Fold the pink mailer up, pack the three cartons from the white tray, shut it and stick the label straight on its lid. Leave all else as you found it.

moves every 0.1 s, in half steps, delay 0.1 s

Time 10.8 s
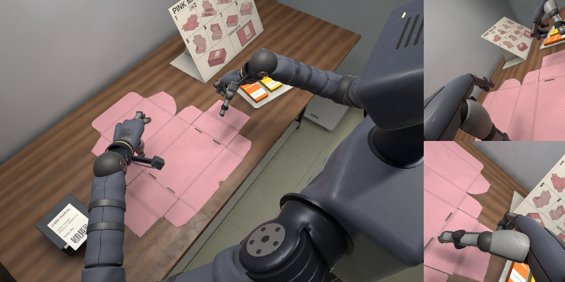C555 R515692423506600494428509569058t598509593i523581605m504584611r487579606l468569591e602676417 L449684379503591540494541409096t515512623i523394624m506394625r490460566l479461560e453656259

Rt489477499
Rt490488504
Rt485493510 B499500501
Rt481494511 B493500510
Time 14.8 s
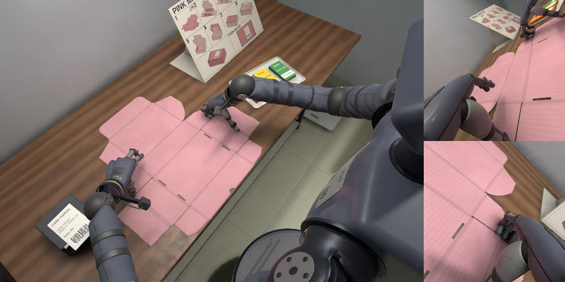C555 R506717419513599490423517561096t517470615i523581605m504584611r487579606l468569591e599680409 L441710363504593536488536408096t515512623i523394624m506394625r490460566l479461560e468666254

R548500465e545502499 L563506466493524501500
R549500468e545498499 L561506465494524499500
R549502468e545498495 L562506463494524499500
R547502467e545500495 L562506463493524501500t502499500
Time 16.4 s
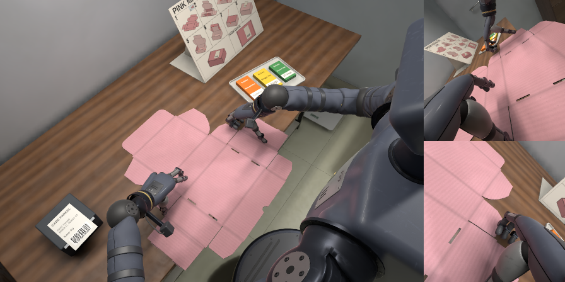C555 R526712406513599490422517561096t517470615i523581605m504584611r487579606l468569591e617680408 L470707346512597523454526415096t517511624i523394624m506394625r490460566l479461560e469662240

R403488526 L604490477
R395496529501500503500 L611496476
R395498529503500504500 L611496476
R395498529 L613496477
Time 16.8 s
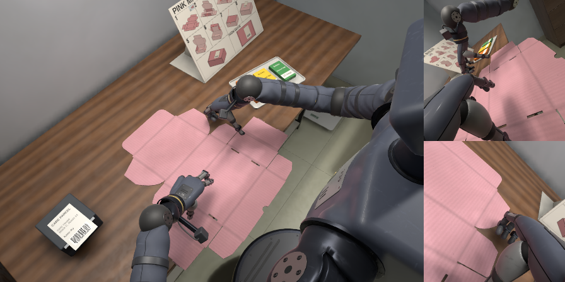C555 R505709411513599490422516560096t517470615i523581605m504584611r487579606l468569591e598681409 L492705341512597523454526415096t515512623i523394624m506394625r490460566l479461560e471659233

R396498527503500504500 L613494477
R396498527 L611496476
R395498529503500504500 L598506481
R395498529505500504500 L575526487500498500500
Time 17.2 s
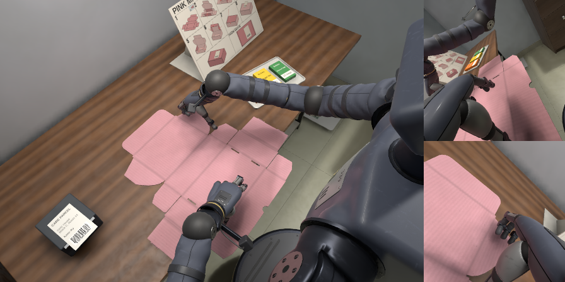C555 R483709417512599491422515560096t517470615i523581605m504584611r487579606l468569591e578677407 L516704336512597523454526415096t515512623i523394624m506394625r490460566l479461560e475663229

R395500529 L547530494
R393500528502502505500 L521518499500498500500
R407502526501502503500
R434506521498500499500
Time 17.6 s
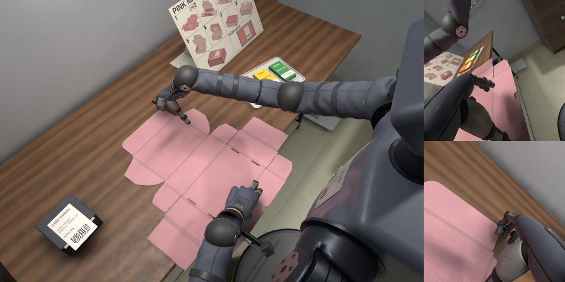C555 R463709422510599492421513560096t517470615i523581605m504584611r487579606l468569591e557667402 L525708335512597523455526415096t515512623i523394624m506394625r490460566l479461560e481669229

R454508518497500496500
R461510517496500494500
R474506512
hold
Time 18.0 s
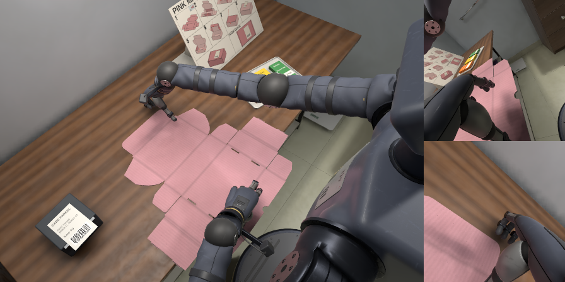C555 R451710426514599490422517560096t517470615i523581605m504584611r487579606l468569591e541652395 L524708335512597523455526414096t515512623i523394624m506394625r490460566l479461560e481669229

hold
R501500503
hold
hold
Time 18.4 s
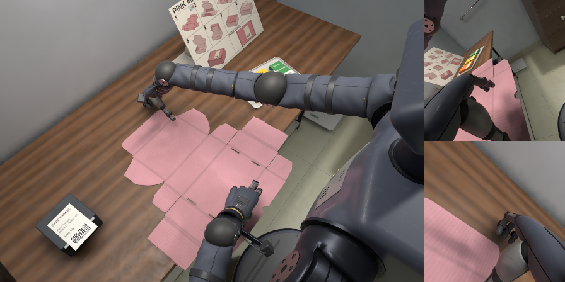C555 R450710427514599490422517560096t517470615i523581605m504584611r487579606l468569591e539649394 L524708335512597523455526415096t515512623i523394624m506394625r490460566l479461560e481669229

L499512497
L501524498
L500530500
L499528502
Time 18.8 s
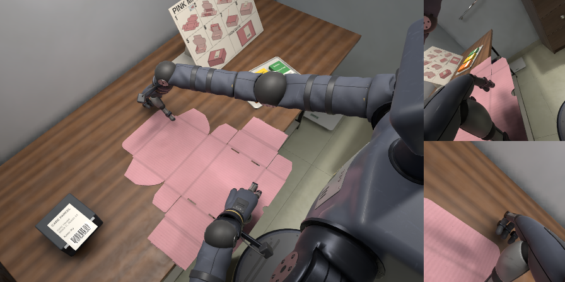C555 R450710427514599490422517560096t517470615i523581605m504584611r487579606l468569591e539649394 L524711335512597523455526414096t515512623i523394624m506394625r490460566l479461560e481669229

L500528500
L502526501
L500518500
R503500499e501498507 Lt501500500
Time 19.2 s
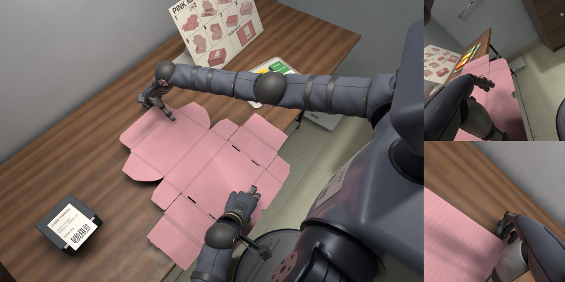C555 R450710427514599490422517560096t517469614i523581605m504584611r487579606l468569591e539649394 L524717335512597523455526414096t514512623i523394624m506394625r490460566l479461560e483671229

R509498491496500498500t499498499e515506516
R519498483495500496500t499498498e525520526 Lt502500500
R527498477496500494500e531528524
R525498476496500494500t498496497e525524517
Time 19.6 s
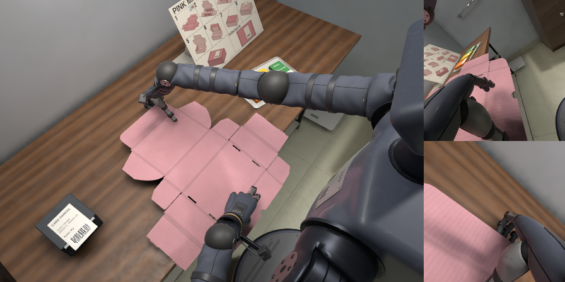C555 R453710424516598488422520560096t517469614i523581605m504584611r487579606l468569591e542651397 L524717335512597523455525414096t515513623i523394624m506394625r490460566l479461560e483671229

R514498485t498499499e514512509
Rt499501501
hold
hold
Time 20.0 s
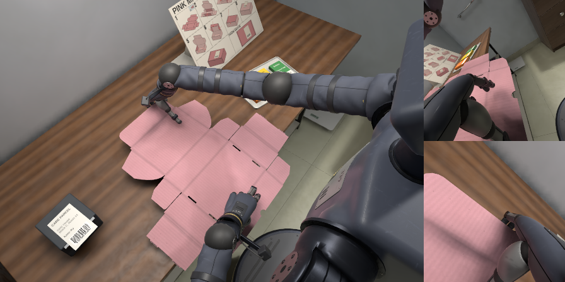C555 R456710422518597487423522559096t515468613i523581605m504584611r487579606l468569591e545654399 L524717335512597523455526414096t516513623i523394624m506394625r490460566l479461560e483671229

R503498499505494507500t498502501 L502480501t500492501i501507501m500504500
R506498496511490514500t497502501 L501460503i501508501m500505500
R506500496507492512500t499501500 L496452509504500506500m500505500
Rt501499500 L492456521504502515500t499497501m500505500
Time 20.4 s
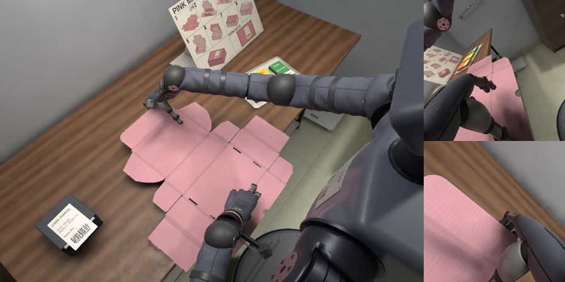C555 R456709421513599491420516557096t514470614i523581605m504584611r487579606l468569591e549658401 L524713335512597523455526414094t516508623i524401625m506397625r490460566l479461560e482670229

L486472533506504525500t500493503i499504501m500504501r500500499l500500499
Rt501498499 L481490544508504530500t500501501i500499500m500502500r500499500
L480498550508504533500t500495502i499504501m500504500r500500499
Rt498495497 L480498550509504536500t500485502i499509501m500510500r500500497l500500498
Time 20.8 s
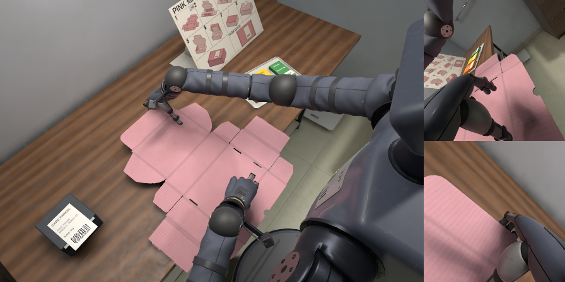C555 R456710421511599492418514556095t515472616i523581605m504584611r487579606l468569591e551659402 L520707343494596527448520417084t515502626i524403626m506402626r490460566l479461559e481674236

Rt499498499 L479498548509504536500t501472501i499515501m500514499r500500497l501500497
L479498548509504536500t500506499i500497500m500498500r500500501l500500501
L479498548509504536500t500516497i501489499m500491500r500500502
L480502546509504536500l500500502
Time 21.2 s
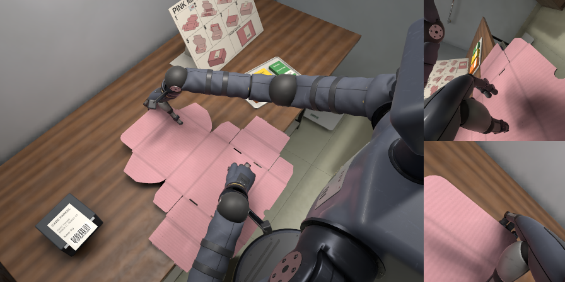C555 R456709421511599492418514556094t514473616i523581605m504584611r487579606l468569591e551659402 L515707353473590533443512419056t516484628i523414627m506412625r490460563l479461557e482680246

L484512537513502533500r500500501
L490524524514500531500
L497534510515500525500
L502538501515500519500
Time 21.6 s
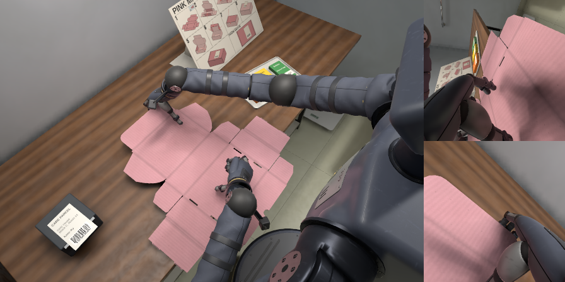C555 R456710421511599492418514556094t514473616i523581605m504584611r487579606l468569591e551659402 L511709361452578540439504421087t515504625i524402626m506402625r490460566l479461559e486684252

L502538496
L501532498503500504500
L501522498i501499500m500501500
Lt502494501i503502500m500503500r500500499l500500499
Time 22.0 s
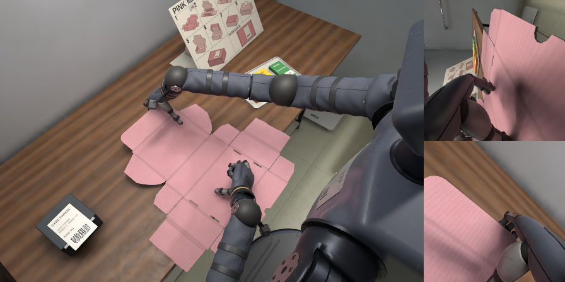C555 R456709421511599492418514556094t514473616i523581605m504584611r487579606l468569591e551659402 L511714361446570547439505421087t513504625i521402626m506402625r490460566l479461559e491686247

Lt503488502i504504501m500506500r500500497l501500497
Lt504485502i504506501m500507500
R499500502 Lt504488501i504505501m500503500r500500497
Lt505495501i504504501m500499500r500500497l501500498
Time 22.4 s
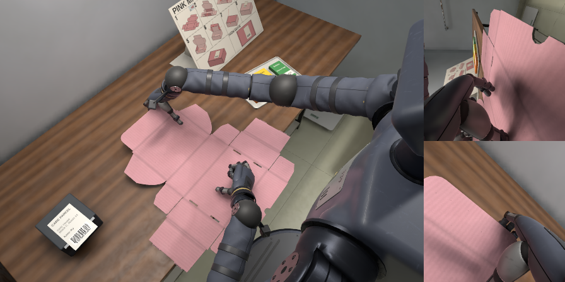C555 R456709421511599492418514556095t514473616i523581605m504584611r487579606l468569591e551659402 L511715361446570547439506421077t510498625i519403626m506409625r490460563l479461557e492687247

L496516500t505500500i504503500m500497500l500500498
R498500504 Lt505503500i504502500m500497500r500500497l500500498
Lt505504500i504501500m500497500r500499498l500499499
Lt505504500r499498500
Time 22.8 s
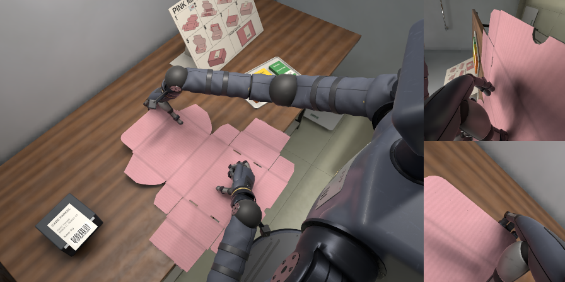C555 R456709421511599492418514556095t514472616i523581605m504584611r487579606l468569591e551659402 L511715361446570547438506421077t510497625i519403625m506406625r490460560l479461554e492687247

R499500502t500497498 Lt505505500m500498500r500499501l500499501
Li504500501r500500502l500500502
R506484496502496501500 Lt505505500r500500502
R517452488505490504500 Lr500500502l500501502
R526428479505484509500 Lm501499500r500500502
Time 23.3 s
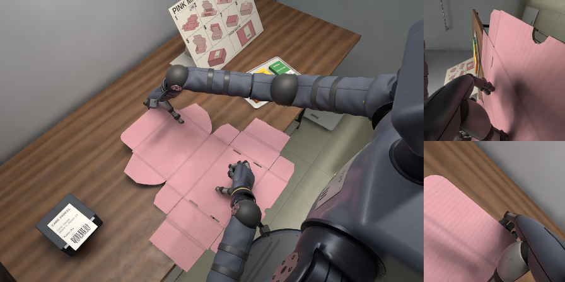C555 R457706421511599493417513555096t514470614i523581605m504584611r487579606l468569591e551659403 L511715361446570548438506422081t510499625i519403626m506404625r490459562l479460556e492687247

R530422475505482509500
R533422474503480508500 Lt505500500i504501500m500501500
R533424474503480508500 Lt505498500i504502500r500500499l501500499
R534428470503476508500 Lm500502500r500500497l501499498
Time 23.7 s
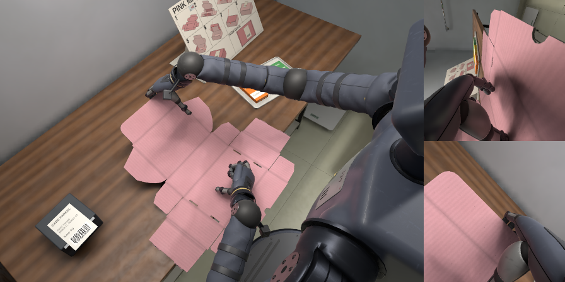C555 R462692416505600498411505545096t514470614i523582605m504584611r487579606l468569591e560661410 L511715361447570548438506422082t510500625i519403626m506403626r490459563l478461557e492686247

R539430470502472510500 Lt505499501m500501500
R542434469500468509500 Lt505500501i504501501m500499500
R544440473498466508500
R542448478495464506500e538488527 Lt505501500r500500501l500500501
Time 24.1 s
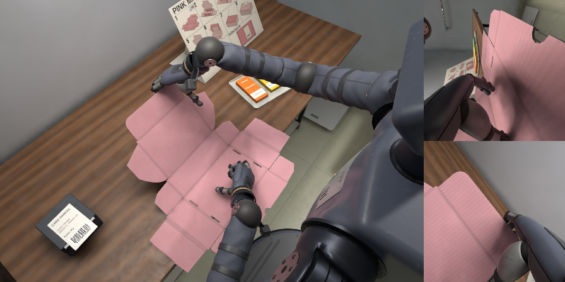C555 R472675409497600500403497524096t514470614i523582605m504584611r487579606l468569591e568661415 L511715361446570547438506421082t510500625i519403625m506404626r490459561l479460555e492687247

R536460484493464505500 Lt505502500i504500500r500500502
R528470489491464505500 Lt505502500
R523478493489464504500 Ll500501501
R521480499489464504500
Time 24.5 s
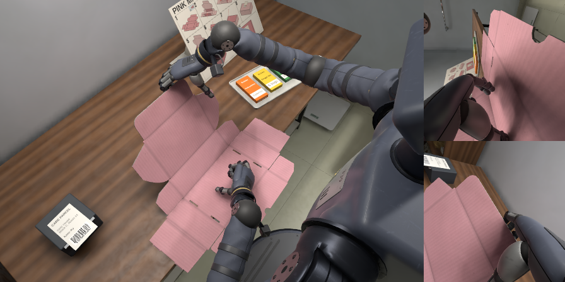C555 R479667405494600494400494498096t514470614i523581605m504584611r487579606l468569591e575659420 L511715361446570547438506421082t510500625i519403625m506404625r490459562l479460556e492686247

R519482498489466504500 Lt505502500r500500501
R518486500489466504500 Ll500500501
R516488499490464502500 Lm500499500
R514490502489464499500 Lt505503500r500500501
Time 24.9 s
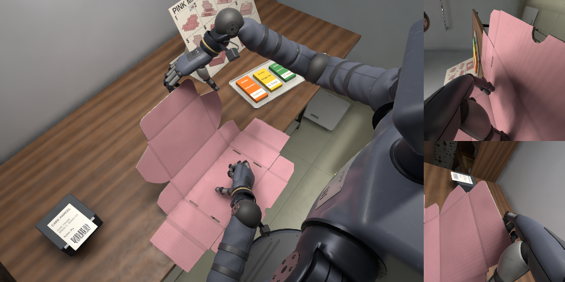C555 R484663404494599485404490473096t514470614i523582605m504584611r487579606l468569591e577658422 L511715361446570547438506421082t510500625i519403625m506404625r490459563l478461557e492686247

R513492502489464499500
R512492503489464499500 Ll501500501
R511492505490464497500
R506496505491464496500
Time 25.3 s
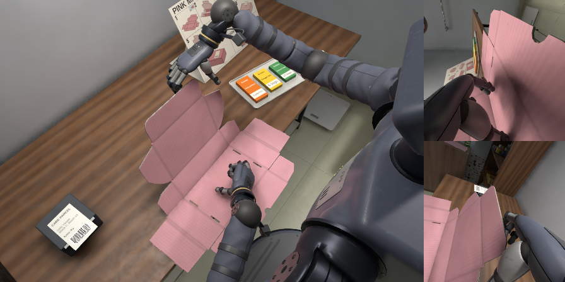C555 R487661404500597477415488449096t514470614i523581605m504584611r487579606l468569591e575656422 L511715361446570548438506421083t510501625i519403625m506403625r491459564l479461558e492686247

R503500504491464496500
R497504505491464496500
R489508508494464495500
R486510511495464493500
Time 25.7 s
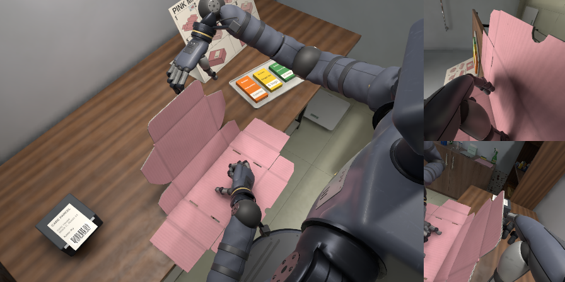C555 R487661405510595471431486429096t514470614i523581605m504584611r487579606l468569591e567651421 L511715361446570548438506421083t510501625i519403625m506403625r491459564l479461558e492686247

R484512510495464493500
R488510507496472494500
hold
hold
